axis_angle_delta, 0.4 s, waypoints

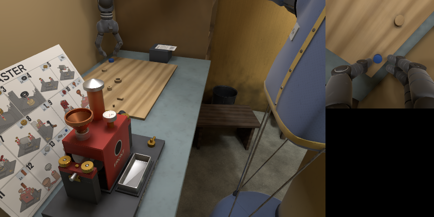R 910 -465 867, 2 2 -100, 86 51 2, 37, tips 0 -30 177, 15 29 178, -15 29 178. Camera 420 673 1293, 13 -83 -55, -98 -18 3

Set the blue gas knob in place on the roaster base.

position: -0.5 -0.6 -3.0; rotation: -0.60 -0.78 0.17 0.3; gripper: 3.8; thumb: 0.0 0.0 0.0; index: 0.0 0.0 0.0; middle: 0.0 0.1 0.0
